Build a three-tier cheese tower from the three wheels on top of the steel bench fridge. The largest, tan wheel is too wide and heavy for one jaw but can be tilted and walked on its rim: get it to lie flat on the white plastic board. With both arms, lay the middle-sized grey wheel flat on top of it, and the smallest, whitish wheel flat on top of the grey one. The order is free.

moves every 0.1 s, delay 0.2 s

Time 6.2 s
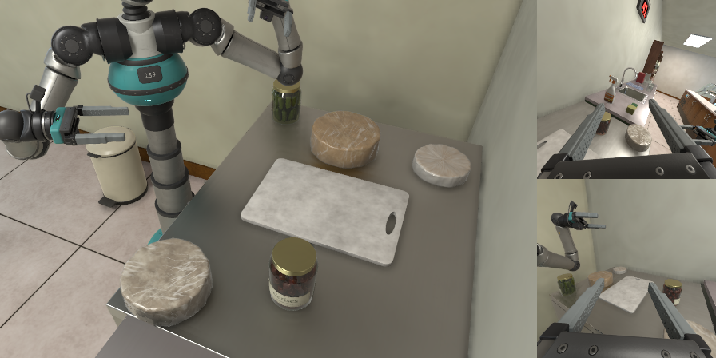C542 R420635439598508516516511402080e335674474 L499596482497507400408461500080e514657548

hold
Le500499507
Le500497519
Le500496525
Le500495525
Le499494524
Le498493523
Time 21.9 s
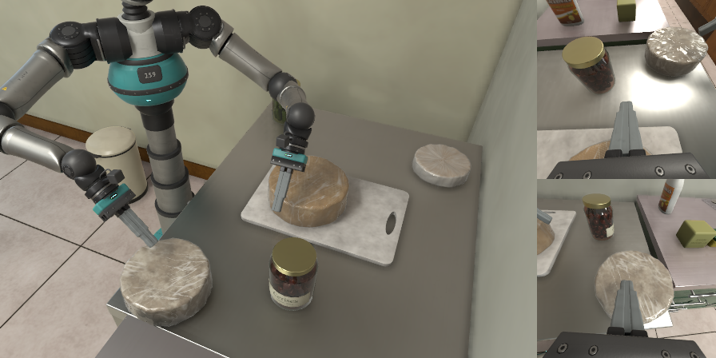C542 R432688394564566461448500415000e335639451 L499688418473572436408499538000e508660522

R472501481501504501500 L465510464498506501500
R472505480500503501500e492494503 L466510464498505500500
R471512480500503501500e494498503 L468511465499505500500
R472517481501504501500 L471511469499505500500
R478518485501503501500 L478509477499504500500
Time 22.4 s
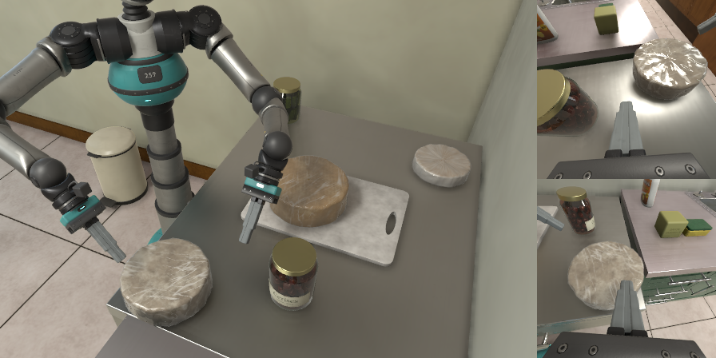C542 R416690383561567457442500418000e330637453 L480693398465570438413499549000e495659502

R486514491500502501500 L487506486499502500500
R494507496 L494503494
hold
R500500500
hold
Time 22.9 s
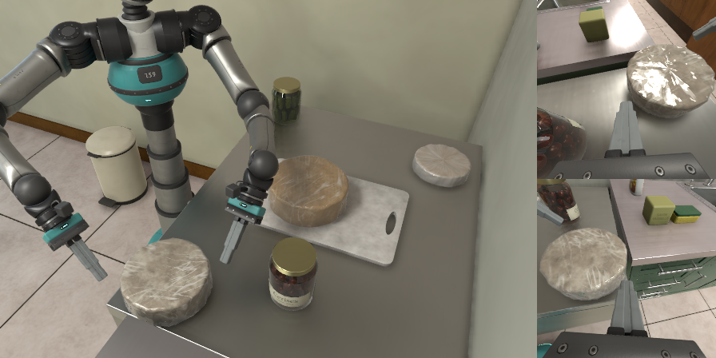C542 R409696378558568456439500420000e330639453 L473696390463570439415500552000e488657495

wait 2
R502508501 L498507500
R504517502 L494515500
R506522502 L490520499
R508522503 L488519499
R510515503 L488513499
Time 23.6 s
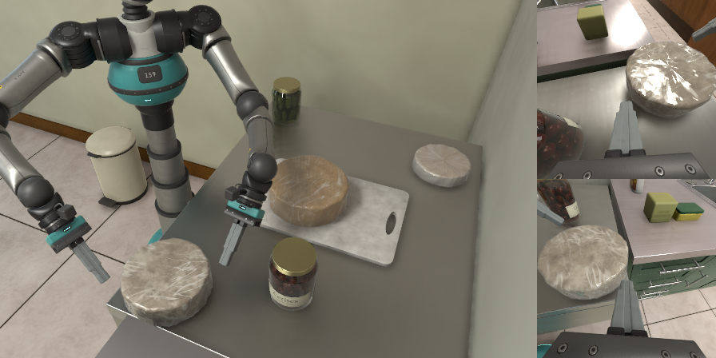C542 R411700379558568456439500420000e332642453 L471700391463570439415500552000e486659495

R512506503 L488505498
R512500502 L488500497
R513499503 L488499498
R515494503 L486494498
R516488503 L485488497
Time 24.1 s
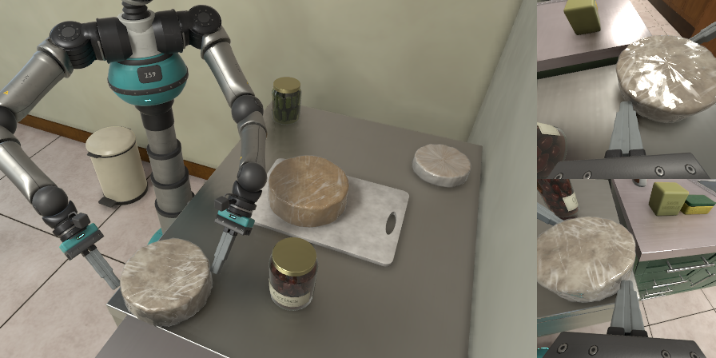C542 R414706380557568455439499421000e335644452 L466704390464570438414501551000e484661494

R516482504 L485482497
R516477504 L485477497e497498497
R516481505 L485481498
hold
R516491504
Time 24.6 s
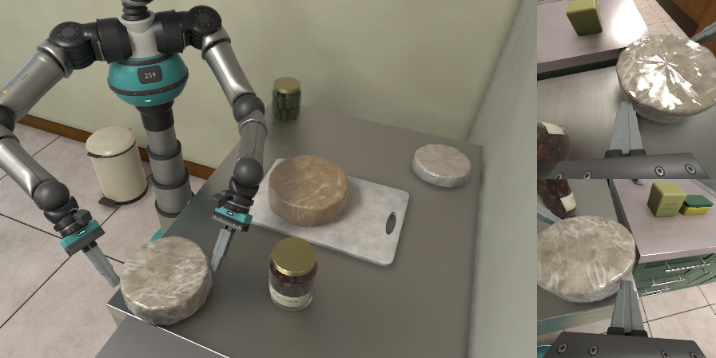C542 R415702380555570455438498422000e334642452 L466701390466572439413502550000e485660494

hold
hold
hold
R521486509 L490486502
R528479515 L497479508
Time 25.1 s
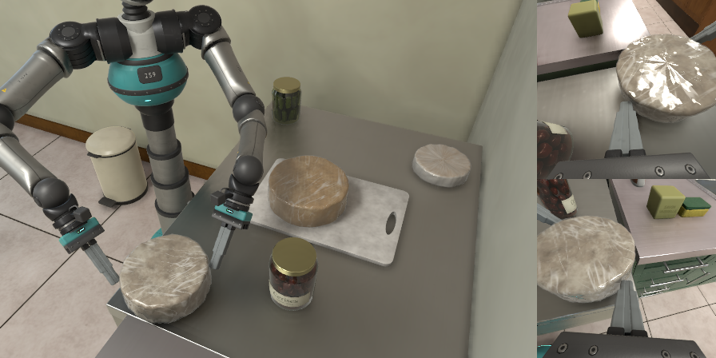C542 R415701380554571455437498422000e334641452 L466700390466572439413502550000e485660494

R537471523499496496500 L505472516497501504500
R542467527 L510468521
R545464529500496495500e510492493 L513465523498501504500
R546464531e512491492 L514464523
R546464532499495495500 L514465524498502504500
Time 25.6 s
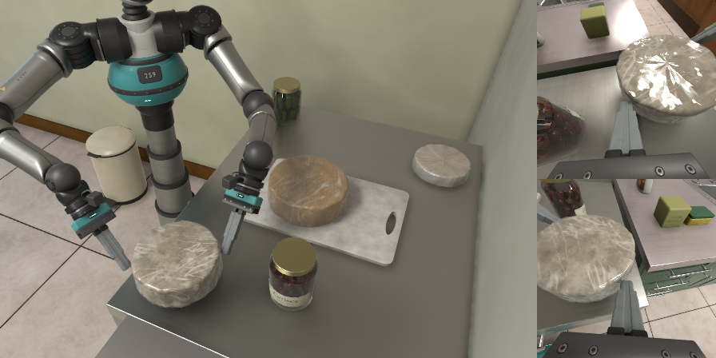C542 R424692388554571455438498422000e336639450 L476691399467572438412502548000e496660504

R547465532 L515467525498501504500
R548468533 L516471526
R549474535500495495500 L518477527498501503500
R551482536 L519484527
R551487537499495495500e532503492 L520491528497502504500e511502526
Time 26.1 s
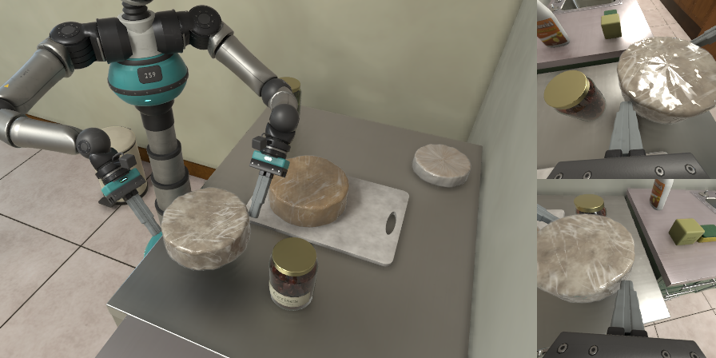C542 R441679401555571455439498421000e345636446 L492677414470572437411501545000e508656517

R552490538499494495500e535503493 L520493528497501504500
R552490539e537505495 L521494529498501503500
R552491539e539505497 L521494528498502503500
R551491538500495495500 L520495528498502504500
R551491538500494495500 L520495527498502504500
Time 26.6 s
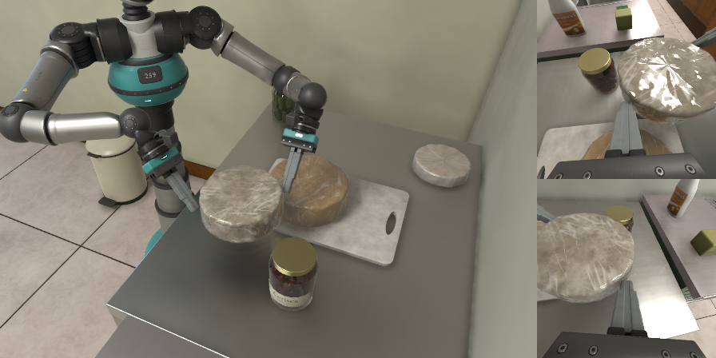C542 R461678417555571456440497420000e362638443 L512675431473572436409502541000e515654534

R551490539500494494500 L521495527498501503500
R551491540 L521495528
R551490540500494495500 L521496527498502504500
R551491540 L521496527498501504500
R551491540500494494500e542499513 L521497527
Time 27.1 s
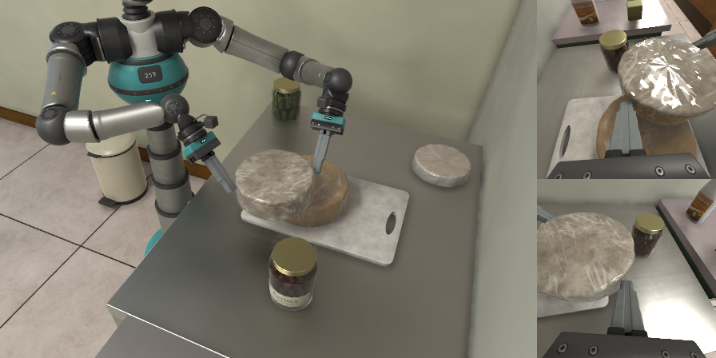C542 R481678433556571457441497419000e384640446 L532675448475571435407502538000e518649548

R549493540 L520499526499502503500
R546495537 L517502523499502503500
R536500529 L507506514498502504500
R525504521 L496511506
R517504514 L488512499
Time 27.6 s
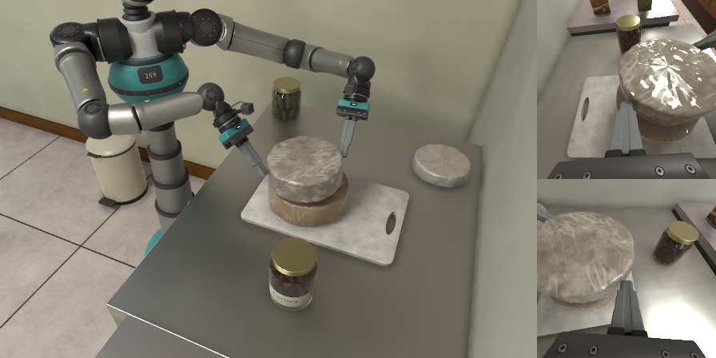C542 R500680448557571458443497418000e402641454 L550677464478572434406503534000e519645555

R514503512 L485510496
R513501512501494495500 L485505494
L484502493499504504500
hold
hold
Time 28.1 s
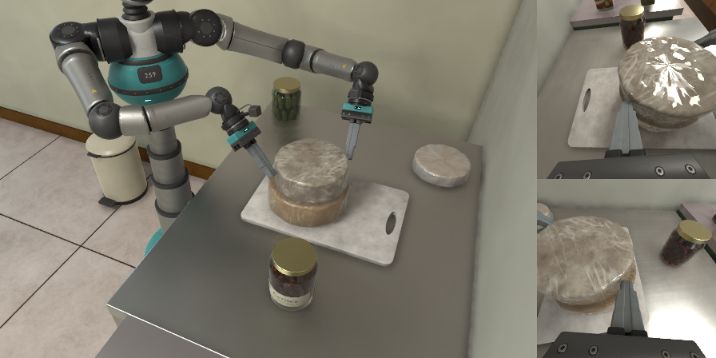C542 R502683449559569458443498418000e402643454 L552682466479571433406503533000e519647555

R502501509 L492499497
R494501508 L502498499
R487501508501495498500 L517496503498499501500
R483500509500494499500 L532497509499493498500
R488500518500491499500 L538496510500488496500
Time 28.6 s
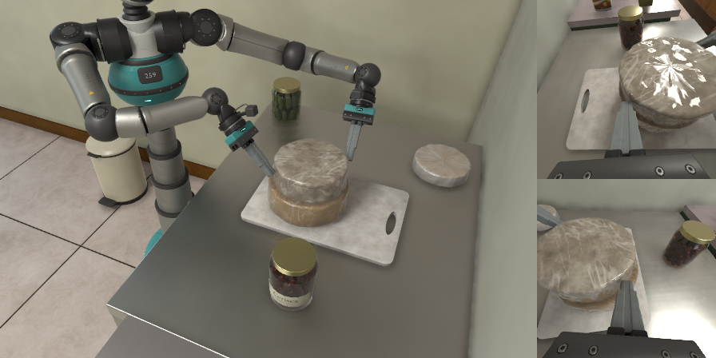C542 R500683452562568461447500415000e398645453 L554682466475570433406501535000e519646552

R493501524499489498500 L539496508500485494500
R495502527499489498500 L538497508499484493500e500498507
R496502527500489499500 L538497509499484492500e499499507
R498502526500489499500 L538498511499483492500e500499508
R500502525500489498500 L538499512499483493500
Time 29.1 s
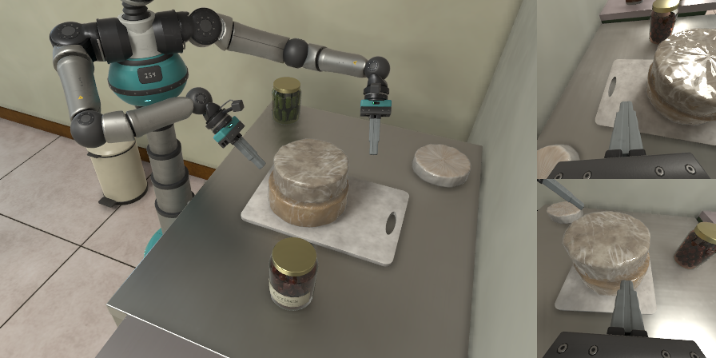C542 R495683463570566472463501407000e391647450 L574680471500570429401510511000e519644553

R502503523500490498500e499501500 L537501513500484493500
R504503522499491499500 L536502515500484493500
R506503521499491499500 L535504517499483493500
R508504520500491499500 L535506519499483492500
R509505517500492499500 L534507520499484492500
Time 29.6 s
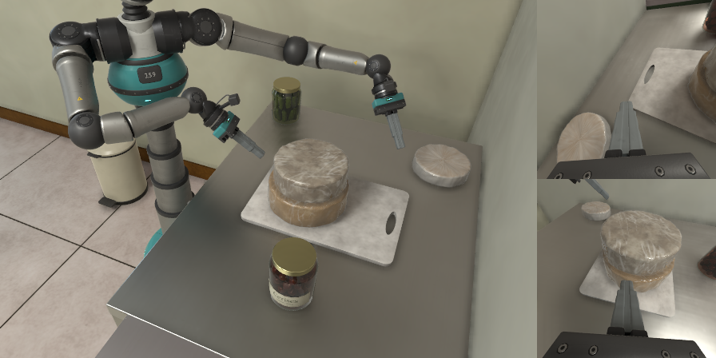C542 R495685475575564485480501402000e391648451 L592681477528569433404522483000e519643555

R511505516500492498500 L534508522500484493500
R512505516500492498500 L533509523500483493500
R511505516500493499500 L533509523499483493500
R511505516500493499500 L531509523499484493500
R510505514499493499500 L529508521500486494500
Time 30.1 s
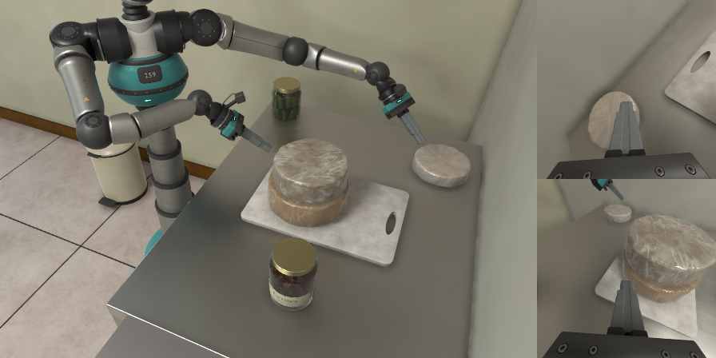C542 R501687486579561498497501400000e396649453 L613686491559561448420536451000e519645555

R508503511499495499500e507497502 L522506516500489495500
R505502507500497499500 L514504510500492497500
R502501503 L507502506
hold
hold
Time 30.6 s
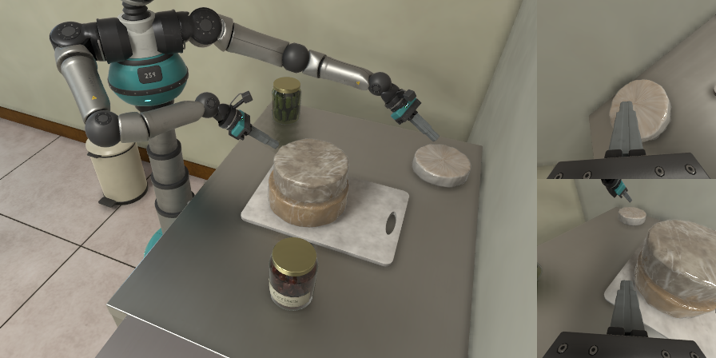C542 R505689492580560505506500400000e399649455 L625689499573555461435541437000e519647549

hold
R500502500 L500503500
R500509500e500508500 L500509500e499511500
R500517500e501516499 L500516500e499519501
R500519500e500519500 L500520499500500500500e500521501
R501515500e500516500 L501516500e500517501
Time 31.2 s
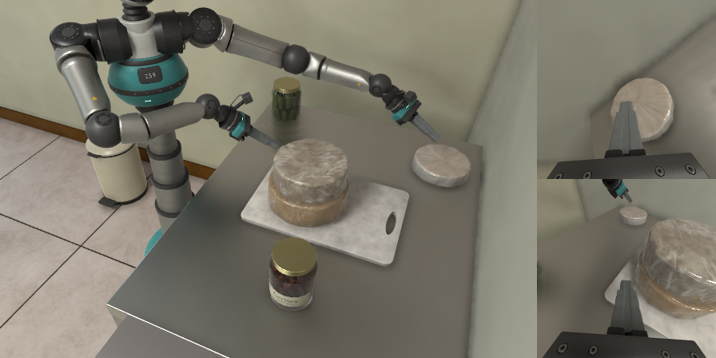C542 R505691492580560505506500400000e399651455 L625691499574555461435542436000e519648548

R500509500e500510500 L500509500e500510500
Re500503500
hold
hold
L500502500
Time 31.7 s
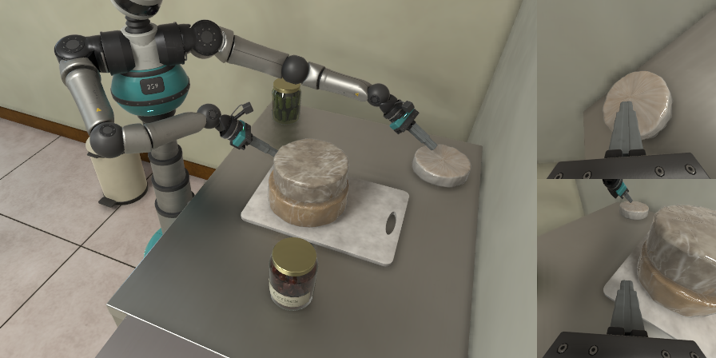C542 R505698492580560505506500400000e399658455 L625698499574555461435542436000e519656548

L500507499
L500513499500499499500
L499517499
L498517500
L497517500
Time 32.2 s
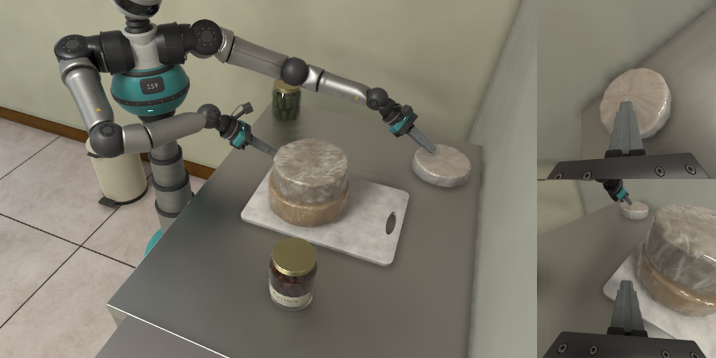C542 R505698492580560505506500400000e399658455 L625702499575554462436542435000e518658546

L494523501
L489526502502503503500
L481528504504506505500
L471528506505511506500
L467528508506514507500
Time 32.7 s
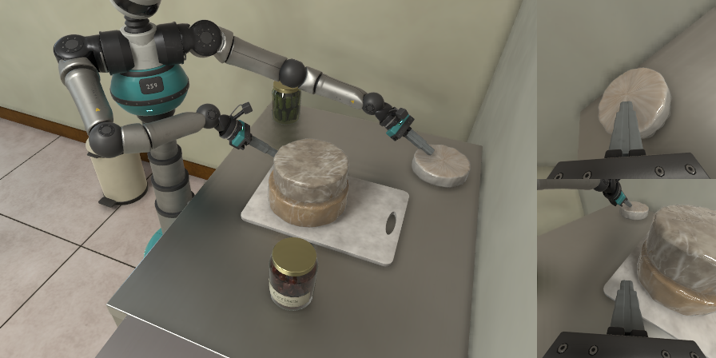C542 R504698492580560505506500400000e399658455 L622703499576549457436543436000e517660552

L465527508507515508500
L462527508507516508500e493496531
L460527509507517507500e490502528
L460527511508517507500e488506525
L462527512508516507500e488507521
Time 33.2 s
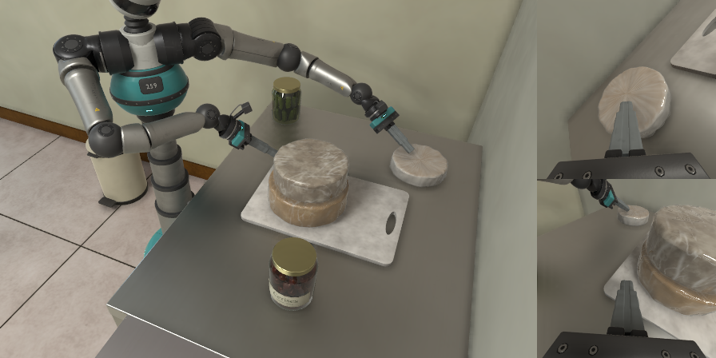C542 R504698492580560505506500400000e399658455 L607703502562553441421543456000e515656569

L464526512508515507500
L470526511507512506500
L479526508506509505500
L487525506
L492525506506502504500
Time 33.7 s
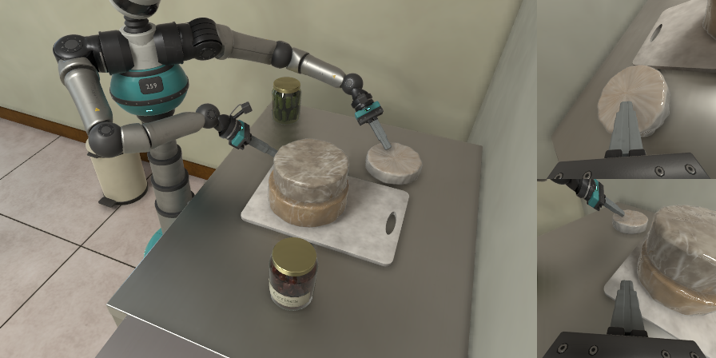C542 R504698492580560505506500400000e399658455 L591702506543556429411542480000e508659581

hold
hold
L490525509507504505500
L484524512507508505500
L478524518508512505500
L475523520508515504500
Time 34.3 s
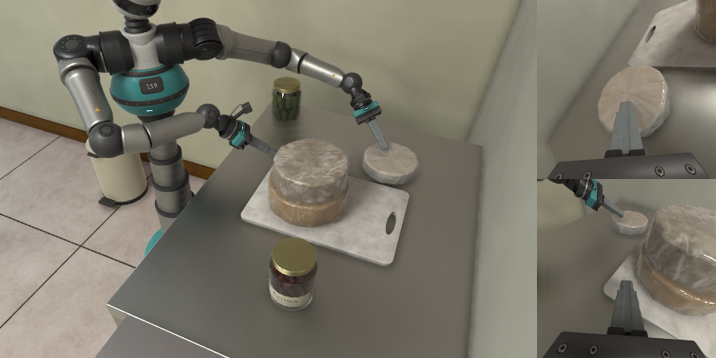C542 R505698492580560505506500400000e399658455 L590702506541557429411542483000e508659582

L474522520508516504500
L472522521508517504500
L472521521509517503500
L472521520509517502500
L472520518508518502500
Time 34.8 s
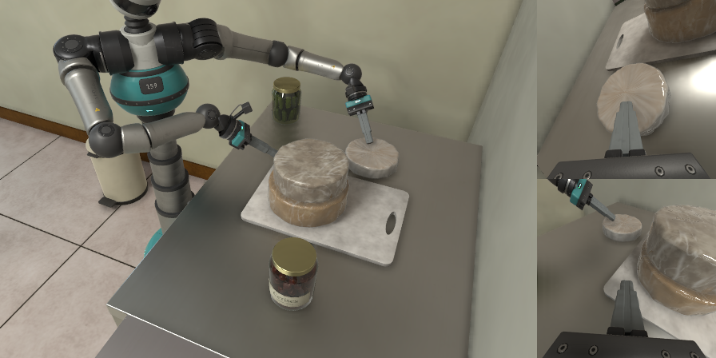C542 R505698492580560505506500400000e399658455 L576702515517562423409540513000e504660586

L471520517508518502500
L471520517508517502500
L471520517508517501500
L471519516508517500500
L469519515509518501500
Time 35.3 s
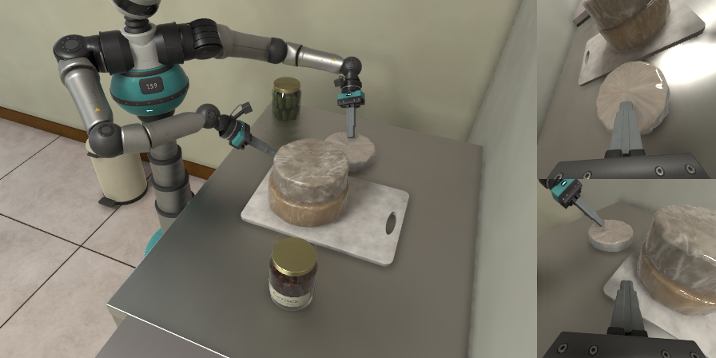C542 R505698492580560505506500400000e399658455 L562702522493567426419539543000e503658589

L470519514508517500500
L473519512507515500500
L476519512507512501500
L484518510506508500500
L493518506505504500500
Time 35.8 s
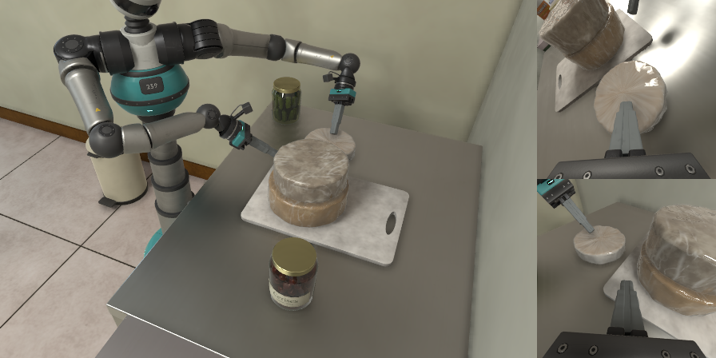C542 R505698492580560505506500400000e399658455 L549702526475571434435538565000e502656591

hold
hold
L489517508
L479516511e482514512
L472513513504501501500e476519513
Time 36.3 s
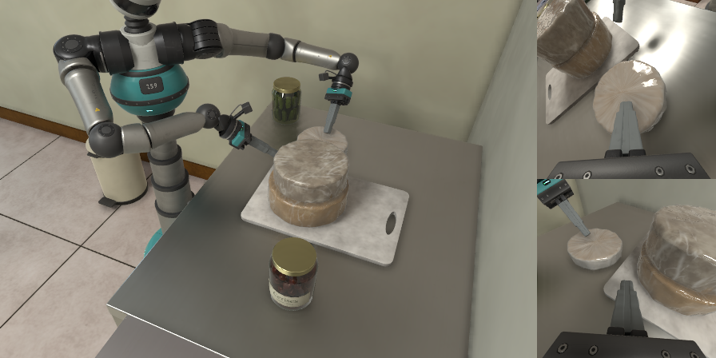C542 R505698492580560505506500400000e399658455 L546703528471572437439537571000e502656591

L474507511504500501500e477519510
R503501501 L485494507503497502500
R503501503 L498481503502494503500
R505501505 L507482503502490505500
R506502506 L511495506502485506500
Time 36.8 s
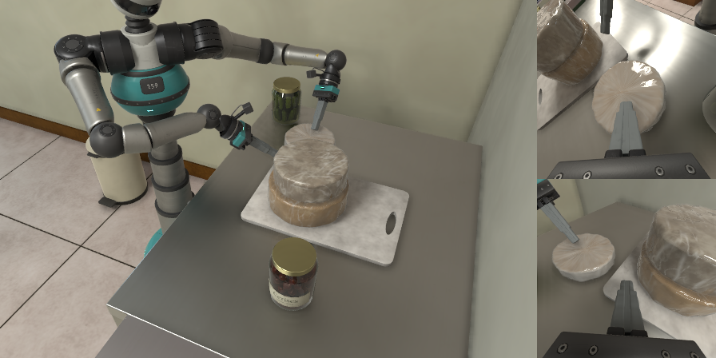C542 R505698492580560505506500400000e399658455 L535702532471573439437534570000e492663597

R506502507500499500500 L512502508501484507500
R506502507 L511502508501484507500
R506502506 L511502508501484506500e494507501
R506502507 L512502508501483506500e494512498
R506502507 L512502508501483507500e495509498
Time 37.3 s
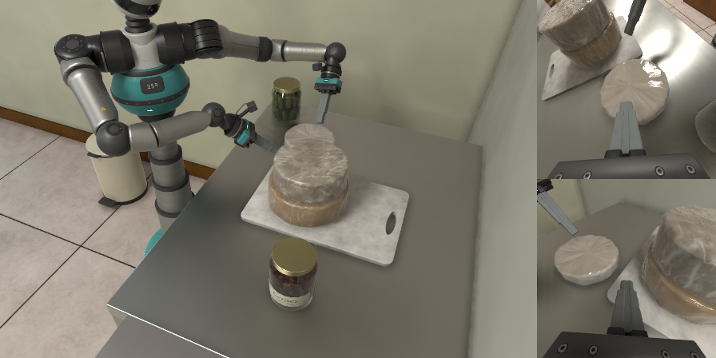C542 R508699495580560506507500400000e403658457 L540698535479572434418523552000e491662598

R506501506 L511502508501484507500
R506501507500500501500 L511503508502484507500
R506502507 L511503509502484507500
R506502507 L511503509501485506500
R505502505 L510502508501486505500
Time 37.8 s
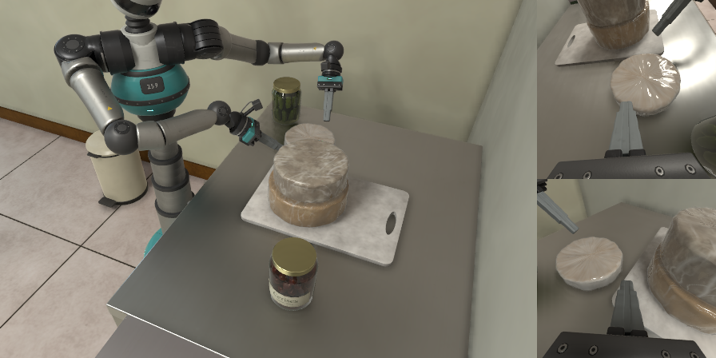C542 R512700500579561505507500400000e408659461 L547699540492572431403509521000e488665599

R504501504 L508501505501489504500
R502501503 L505501503501492503500
R501501502 L503501502
L501501501500499500500
L500500500
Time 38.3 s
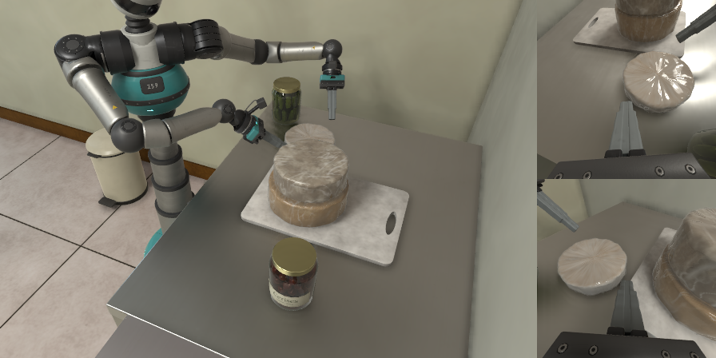C542 R514700502579561506507500400000e409660463 L551700544500573432400501501000e487665600

hold
R500501500 L499501500
R501508502 L499508499501501500500
R503516505500501500500 L498515499503501500500
R504521508 L497520498505501500500
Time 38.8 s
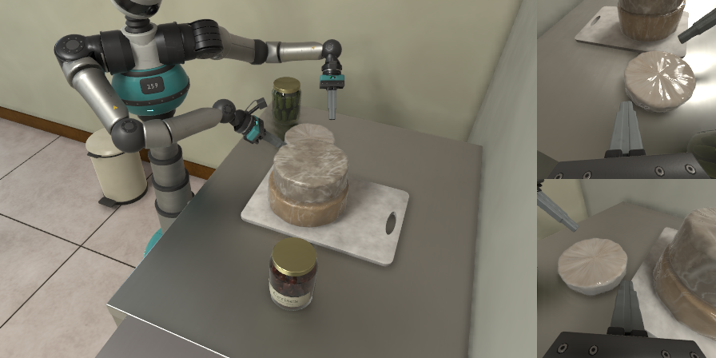C542 R514702502579561505507500400000e410661464 L551701544500574432400500500000e487665600

R505521509500501500500 L495521497505501500500
R507515509 L494514493
R508506510 L492505492501500500500
R508498508 L493498492
R506494508 L494494494
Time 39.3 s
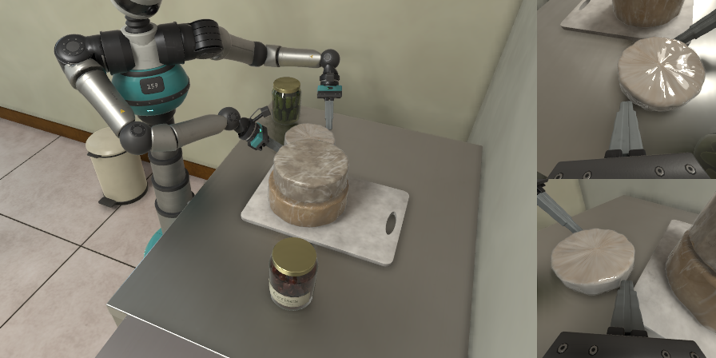C542 R518710507579561504505500400000e412666470 L549709541499578437400501502000e485667599

R505488508 L495489494
R504482508e505491498 L495485495
R503485508e505492499 L495489496
Re502497501
hold
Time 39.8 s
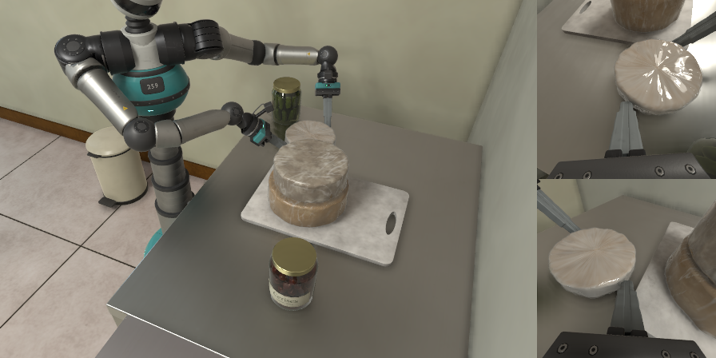C542 R518707507578562502504499400000e414664470 L548705540501579438400501500000e485666601

L497498495
R503494508 L497496495
R503486506 L496488493
R503475504 L495478490e504503496
R502463501 L495467487e508503493
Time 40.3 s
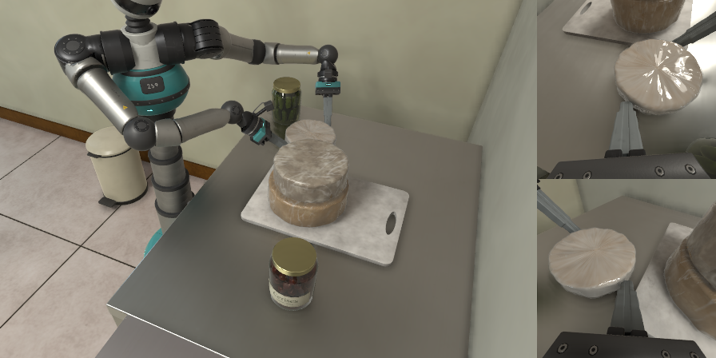C542 R519705507578562502504499400000e414663470 L548703540501579438400501500000e485665601

R502454499 L495457485498501501500e512496494
R503449497 L495452483e514488497
R502448497502499498500 L494451483498501501500
R502449496 L494451482
R502451494 L493453479498501501500
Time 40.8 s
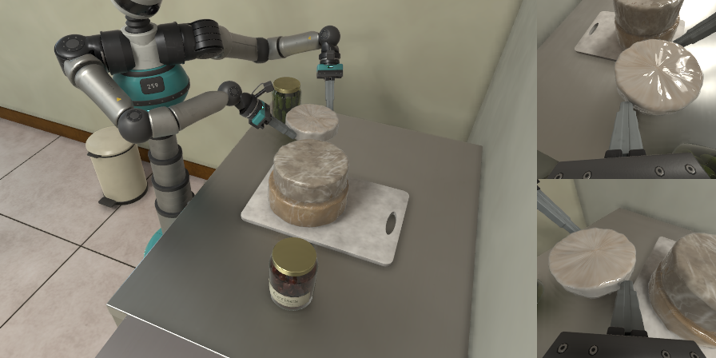C542 R518686502578562502503499400000e415653465 L548685535501579438400501499000e490663599

R501459485e496476490 L492462469498500501500
R500468475501499497500e491481488 L491471459498499501500
R500480466 L491483451498499501500
R500490462501499498500 L491493448498499501500e519496480
R500495461501499498500 L490497447498499501500e519496479
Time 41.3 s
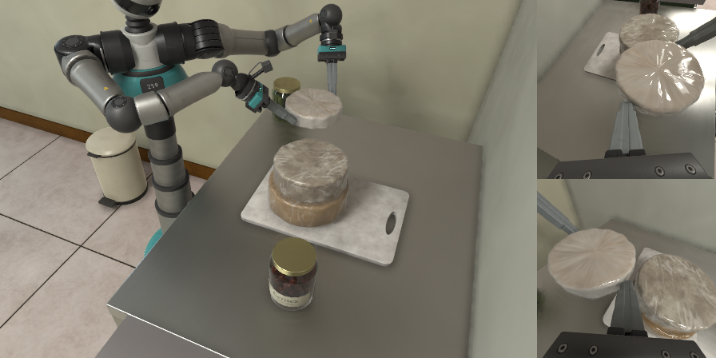C542 R517666486578562500501499400000e410640457 L547665519504579438400502495000e501653593

R500495461 L490497446498499501500
R500494461501499497500 L489497446498499501500
R500494461 L489497446498499501500
R501495462501499498500 L490498446497499501500
R501497463501499498500 L490500448497499501500
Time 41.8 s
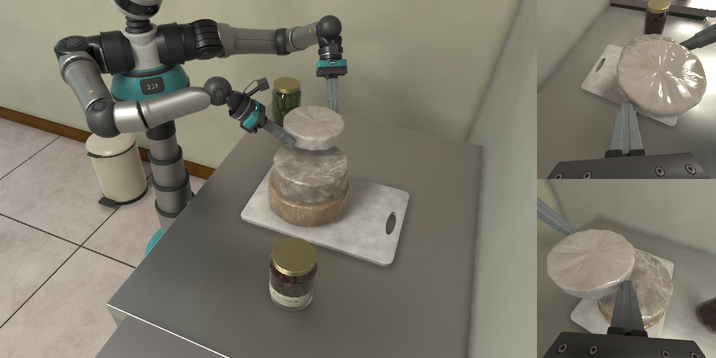C542 R515666462578562498498499400000e403640452 L545665495507579439400502491000e510649585

R502502472501499498500 L490503456
R503506481 L491507466498500501500
R504507495 L494509481
R502507503 L497509494
R496501501 L504502505
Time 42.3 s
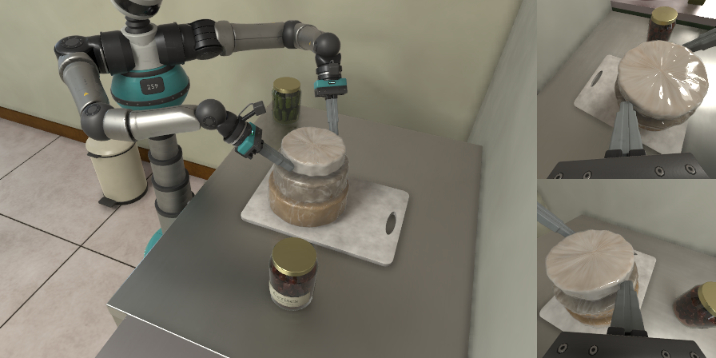C542 R514671441578562497497499400000e400642451 L543670475509579439401501487000e518638573

R489494493 L511495512
R486493486 L515494515
R487496486 L513497514
R492498492 L508498508
R497499497
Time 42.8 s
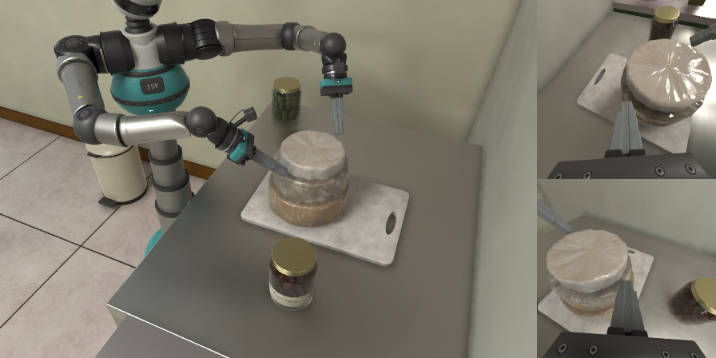C542 R508670437579561499499500400000e395643448 L548669480508578438401500488000e516641576

hold
hold
R494494499500500500540 L501494506500500500540
R487487498500500500540 L502487513500500500540e497501506
R479478497500500500540 L502479521500500500540
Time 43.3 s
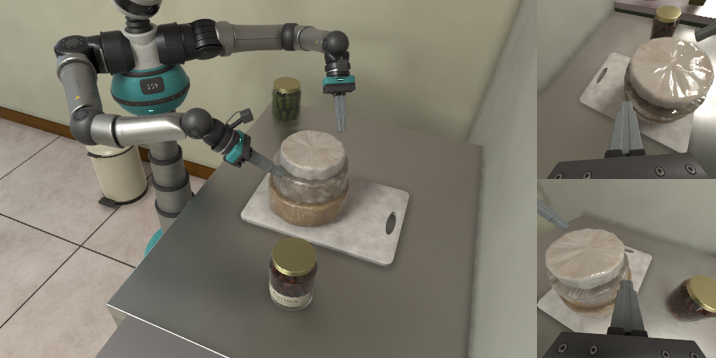C542 R507669436579561499499500400000e394643448 L549669481508578438401500488000e516641576

R473473496500500500540 L503473527500500500540
R471471495500500500540 L503471528500500500540
R473473496500500500540 L503473527500500500540
R479479497500500500540 L503479521501500500540
R486486498500500500534 L502486514501500500537
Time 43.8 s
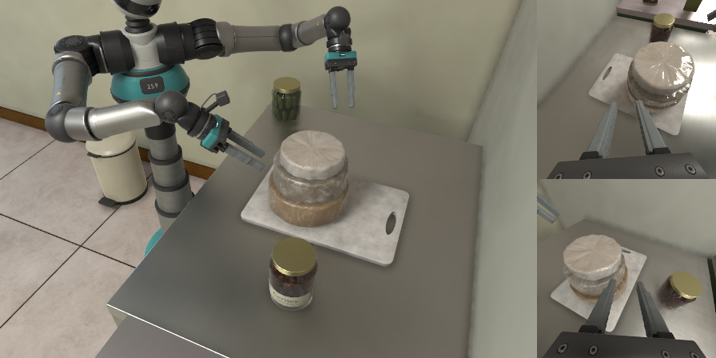C542 R493655433580561499498500400046e381636443 L551654496508577437401500488043e514644580

R494493499 L501493506
hold
hold
hold
L500500500
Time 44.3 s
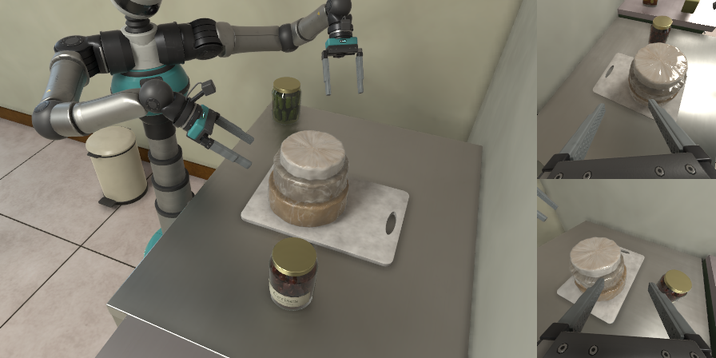C542 R489651433580561499498500400080e378635442 L551650500508578438401500488080e514643580

hold
R500500500
hold
hold
hold
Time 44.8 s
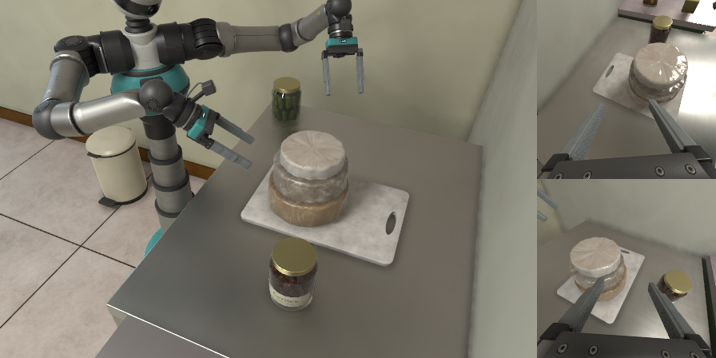C542 R489651433580561499498500400080e378635442 L551650500508578438401501488080e514643580

hold
hold
hold
hold
hold
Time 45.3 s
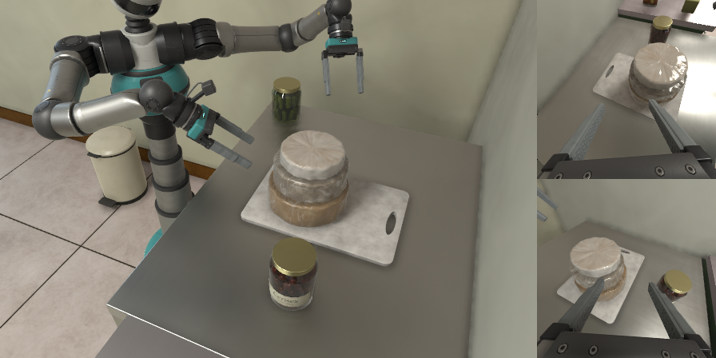C542 R489651433580561499498500400080e378635442 L551650500508578438401501488080e514643580

done
